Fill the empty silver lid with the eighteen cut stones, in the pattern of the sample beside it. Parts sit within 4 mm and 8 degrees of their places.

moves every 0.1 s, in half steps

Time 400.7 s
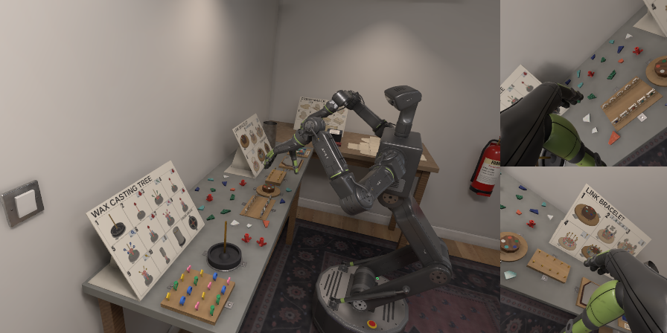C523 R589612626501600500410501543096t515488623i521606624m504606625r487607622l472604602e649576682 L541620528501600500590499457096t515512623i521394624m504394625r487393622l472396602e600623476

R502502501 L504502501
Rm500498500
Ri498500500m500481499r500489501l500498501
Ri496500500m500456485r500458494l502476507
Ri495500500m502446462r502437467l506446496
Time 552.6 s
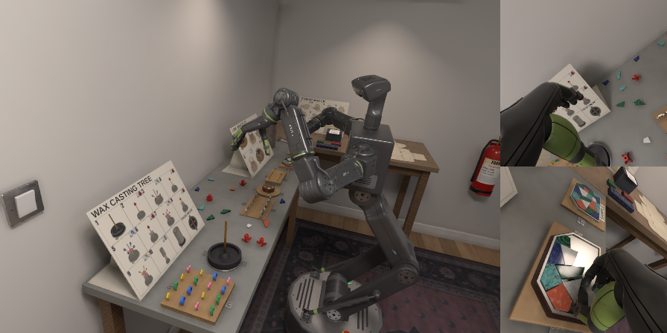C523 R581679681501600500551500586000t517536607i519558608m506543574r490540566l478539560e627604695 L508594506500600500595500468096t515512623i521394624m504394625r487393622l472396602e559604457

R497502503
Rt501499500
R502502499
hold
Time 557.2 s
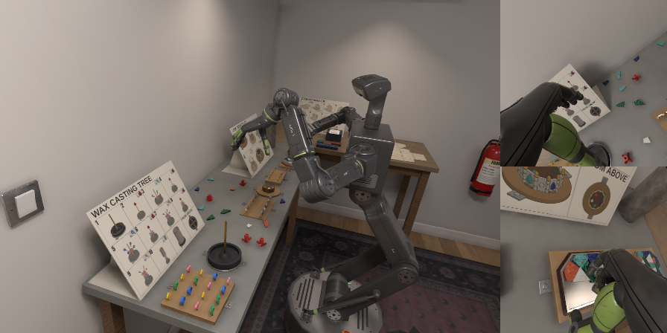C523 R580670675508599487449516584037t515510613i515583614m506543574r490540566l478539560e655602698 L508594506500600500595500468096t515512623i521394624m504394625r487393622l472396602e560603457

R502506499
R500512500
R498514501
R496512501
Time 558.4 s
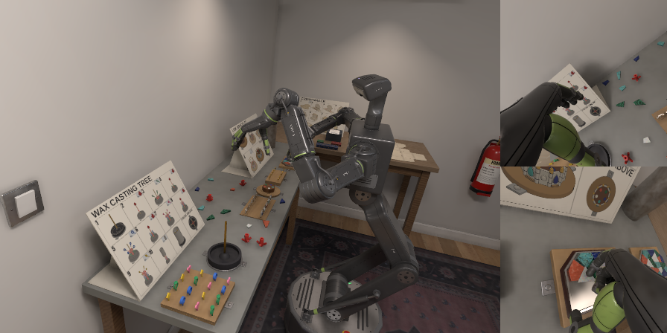C523 R579675676508599487449515585037t515510613i515583614m506543574r490540566l478539560e652603698 L508594506500600500595500468096t515512623i521394624m504394625r487393622l472396602e560603457

R502502499
hold
hold
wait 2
R502504499498498501500i501500501
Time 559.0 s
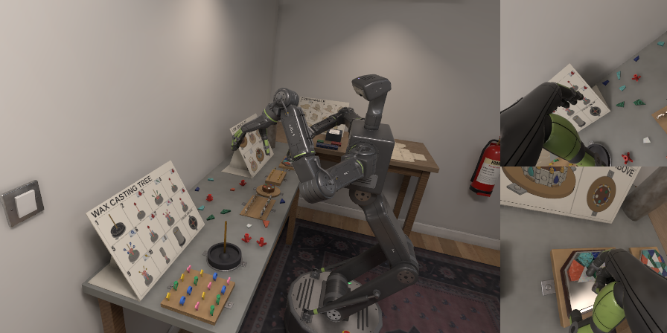C523 R579675676508599487449516584037t515510613i515583614m506543574r490540566l478539560e653603698 L508594506500600500595500468096t515512623i521394624m504394625r487393622l472396602e560603457

R502506499
Ri501501501
R504506499
R506504498
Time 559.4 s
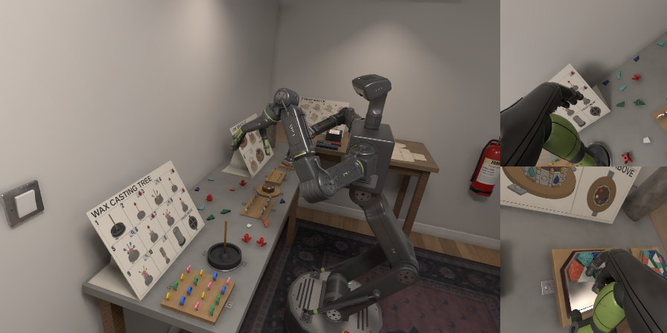C523 R579675676508599486448516584037t515510613i516583614m506543574r490540566l478539560e653603698 L508594506500600500595500468096t515512623i521394624m504394625r487393622l472396602e560603457

R507504496
R507504496
R508506498
R510504497i499500500
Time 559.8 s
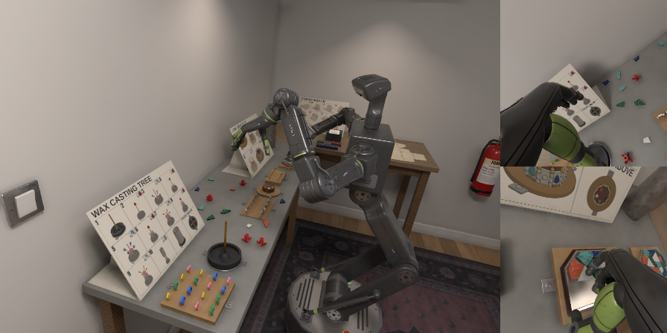C523 R580675675508599486448516584038t515510613i516584615m506543574r490540566l478539560e654603698 L508594506500600500595500468096t515512623i521394624m504394625r487393622l472396602e560603457

R510504497
Ri499499500
hold
hold
R502496499500500500500
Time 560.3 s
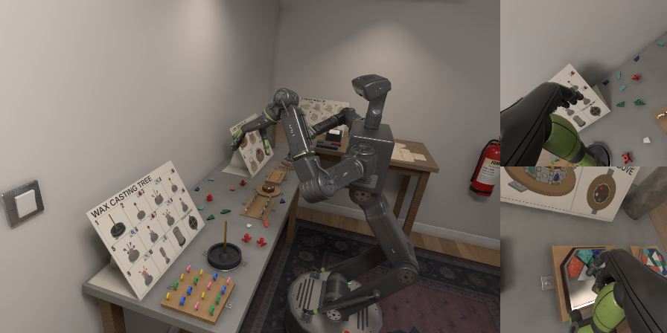C523 R581675675508599486448516584038t515510613i515583614m506543574r490540566l478539560e655603698 L508594506500600500595500468096t515512623i521394624m504394625r487393622l472396602e560603457

R502490499
R502482499
R502478499
R502484499
